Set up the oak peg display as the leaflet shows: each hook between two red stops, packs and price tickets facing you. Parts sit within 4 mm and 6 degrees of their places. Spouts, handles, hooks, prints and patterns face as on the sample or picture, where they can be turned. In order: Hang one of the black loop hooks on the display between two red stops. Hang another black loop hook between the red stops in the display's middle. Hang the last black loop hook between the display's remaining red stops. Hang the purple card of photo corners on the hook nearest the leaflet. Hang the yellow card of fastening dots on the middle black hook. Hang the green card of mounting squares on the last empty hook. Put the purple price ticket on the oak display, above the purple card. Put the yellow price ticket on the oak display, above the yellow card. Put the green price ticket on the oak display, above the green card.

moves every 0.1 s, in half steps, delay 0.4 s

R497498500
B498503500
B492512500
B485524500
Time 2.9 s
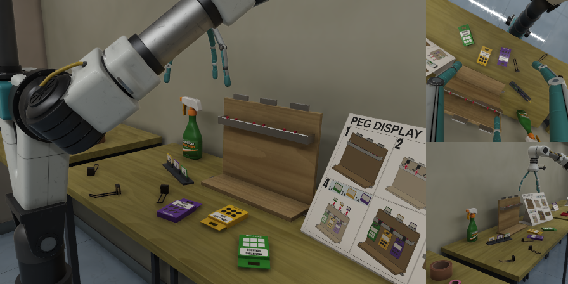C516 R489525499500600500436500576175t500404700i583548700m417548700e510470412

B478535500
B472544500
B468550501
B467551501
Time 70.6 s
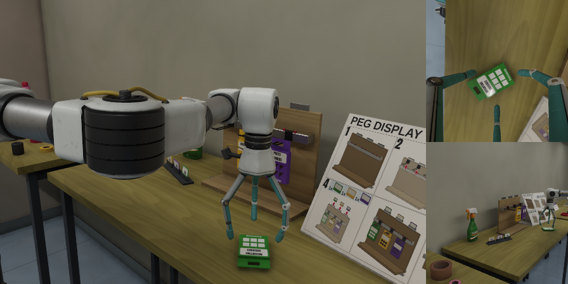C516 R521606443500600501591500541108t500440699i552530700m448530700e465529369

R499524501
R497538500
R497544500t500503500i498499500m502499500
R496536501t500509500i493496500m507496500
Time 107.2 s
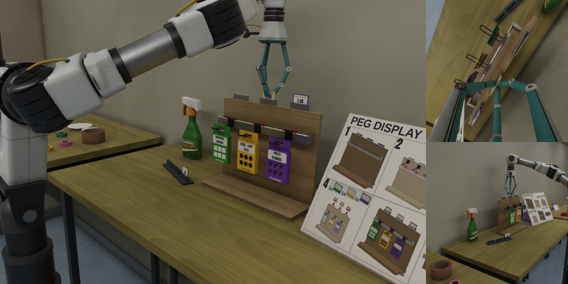C516 R539538529499600498571503570007t500490700i507505700m492505699e496489453

hold
hold
hold
hold
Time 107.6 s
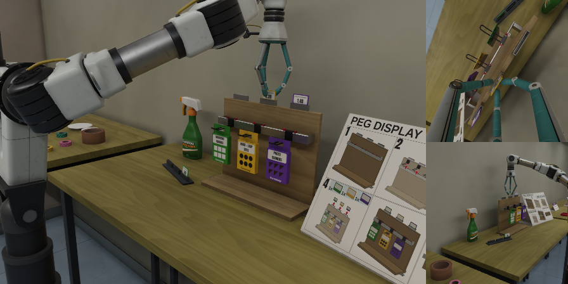C516 R538538529499600498571503570020t500484699i514508700m486508700e496489452

R496474501t500498500i502501500m498501500e491488511
R490454501e486478517
R462444512500504500500t500498500
R425454523500506500500
R395484533499508499500
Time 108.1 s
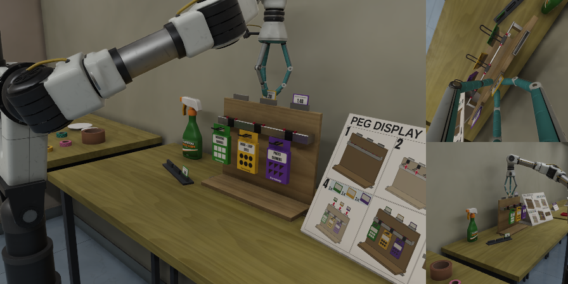C516 R538538529499600498571503570021t500483699i514509700m486509700e496489452

R377514537500508497500e499490482
R372540538501510499500e503496483
R374556537501510499500e504502487
R379570534501512501500e506508494
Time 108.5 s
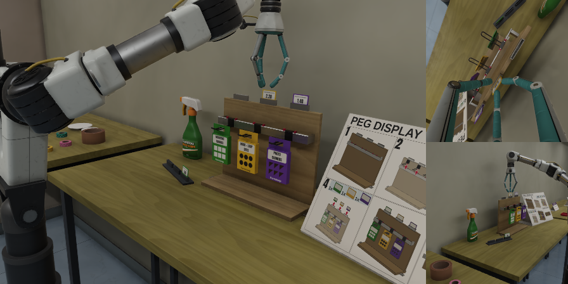C516 R532530531499600498573503569025t500481699i516510700m484510700e493484453

R385578534501512501500
R389588533501514501500
R395594530500514500500
R402600529500514500500
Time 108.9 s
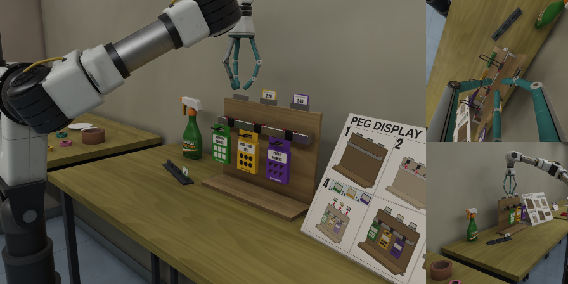C516 R512537538500600498576501565025t500481699i516510700m484510700e494484451

R408604526500514500500e505524526
R415612525501514501500e507528527
R423616522503514500500e507532530
R435620519503514500500e510540530
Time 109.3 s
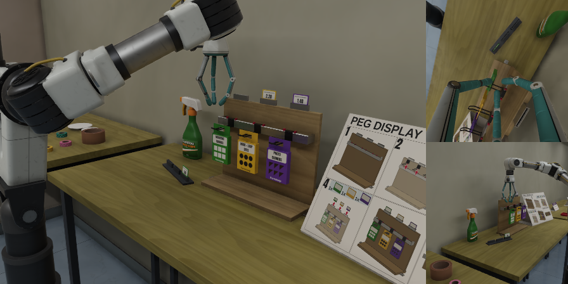C516 R496550543500600498581501559025t500481699i516510700m484510700e494485453

R446620514503512500500e511546528
R457610511503512500500e510542524
R470600507503510500500
R480584503503508500500
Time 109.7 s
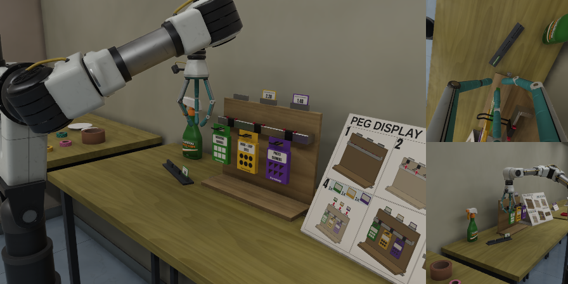C516 R480571547500600498586501552025t500481699i516510700m484510700e495491459

R487570501501506501500
R492554500501504501500
R496538501
R496522501
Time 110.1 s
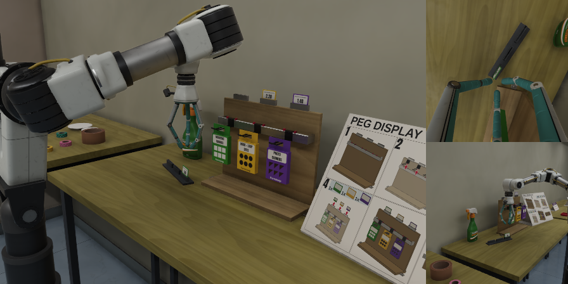C516 R474590549500600499589500546025t500481699i516510700m484510700e496498464

hold
hold
hold
hold
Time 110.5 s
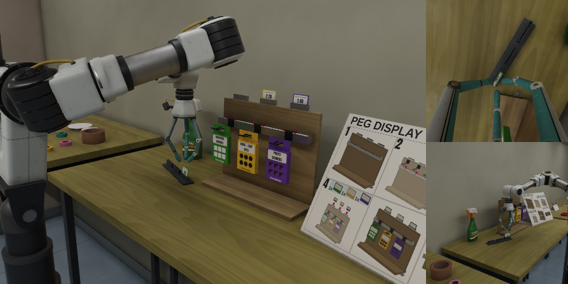C516 R473599549500600500590500544025t500481699i516510700m484510700e497502465

hold
hold
R500498500
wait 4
R503502503
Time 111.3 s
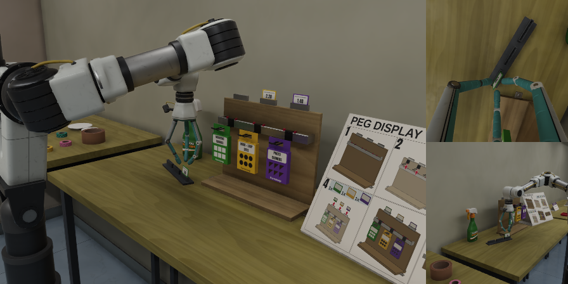C516 R473600550500600500590500544025t500481699i516510700m484510700e498502465

R508506503500502500500
R508512503
R503518503
R499526501
R497532503t500503500i497498500m502498500
R497528500t500505500i495497500m504497500
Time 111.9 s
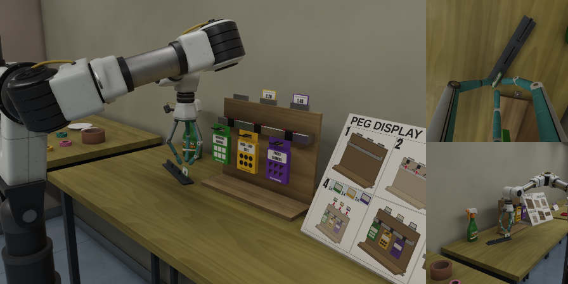C516 R474601550500600500590500543025t500481699i516510700m484510700e498503465

R497520500m504497500e500504503
Rt500505500i495497500m505498500e499500504
R497502500t500505500i495497500m505498500
Rt500505500i495497500m505498500
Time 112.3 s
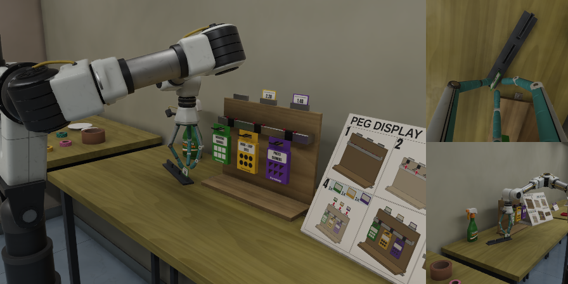C516 R475606550499600500590501543022t500483699i515509700m485509700e498506466

Rt500501500i495497500m504497500
Rt500499500i495497500m504497500
Rm504497500
Rt500503499i497498499m502499499
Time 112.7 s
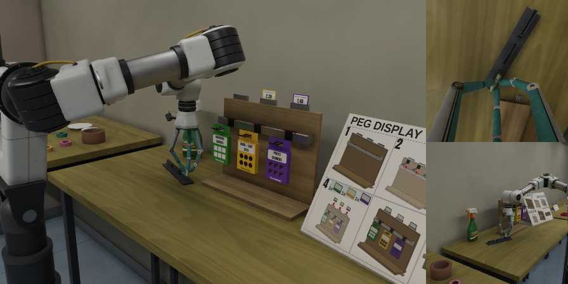C516 R475608550500600500590500543009t500489700i508505700m491506700e498506466

Rt500506498i494497497m505498497
R497486500
R497466500t500506498m506498498
R499434501499498499500t500505499
R501404501497494497500
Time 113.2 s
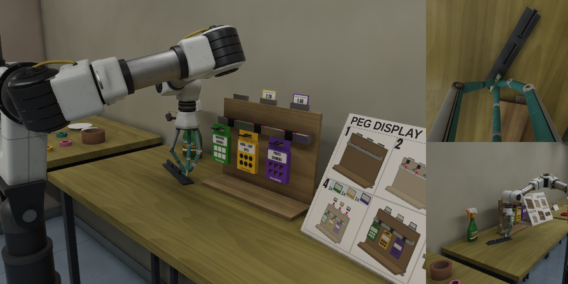C516 R475608550499600500590500543003t500488700i505502700m494502700e498506466

R508380500496490499500
R517368500497488500500e486444483
R527364499497486500500e486446480
R535366499497484500500e486450480
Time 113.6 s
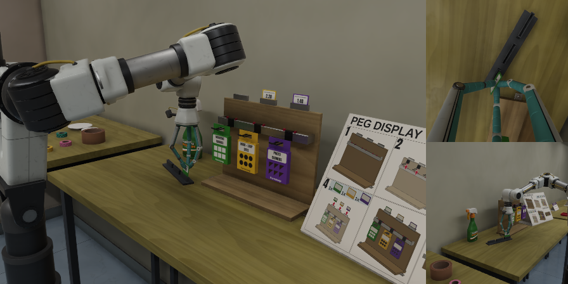C516 R475601550500600500590500543001t500491699i504502700m494503699e497502465

R541368499499484501500e487458481
R550370499499484501500e489464483
R555374499501484501500e489468486
R562376498501484501500
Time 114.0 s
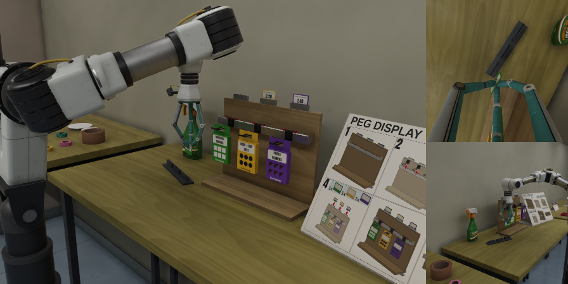C516 R478583550500600499587500549001t500491699i504502700m494503699e496495462

R567380496501484501500
R574382498501486499500
R578390497501486499500
R581400497501486499500e483480520
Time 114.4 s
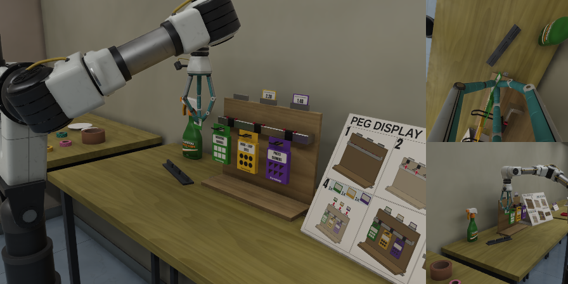C516 R486561550500600498582501557001t500491699i504502700m494503699e493488459

R581414497501488499500
R579430498500490497500
R572454499500492497500
R564478499
